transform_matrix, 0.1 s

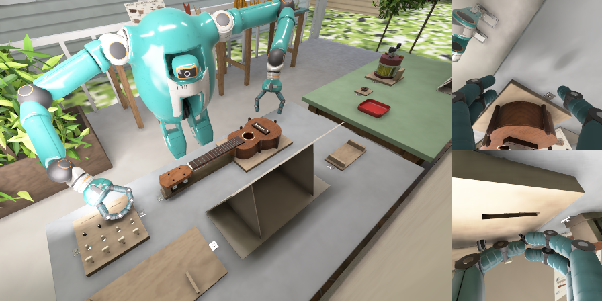R 491 -419 22, 59 53 -60, -49 83 25, 0, tips 0 -10 130, 12 7 131, -12 4 129. L 332 306 59, 18 -21 -96, 76 64 0, 89, tips 0 54 145, 12 -53 147, -12 -53 147. Base. Camera 1004 -347 646, -63 37 -68, 54 84 -3
right matrix: -0.635 -0.492 0.595 0.491 -0.150 0.834 0.530 -0.419 -0.757 0.248 -0.604 0.022; gripper: 0.000; thumb: 0.000 -0.010 0.130; index: 0.012 0.007 0.131; middle: -0.012 0.004 0.129
left matrix: -0.618 0.765 0.182 0.332 0.735 0.644 -0.213 0.306 -0.280 0.002 -0.960 0.059; gripper: 0.089; thumb: 0.000 0.054 0.145; index: 0.012 -0.053 0.147; middle: -0.012 -0.053 0.147
base: 0.000 0.000 0.000

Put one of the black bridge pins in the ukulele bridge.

right matrix: -0.635 -0.492 0.596 0.490 -0.149 0.835 0.530 -0.422 -0.758 0.248 -0.603 0.022; thumb: 0.000 -0.007 0.128; index: 0.012 0.004 0.129
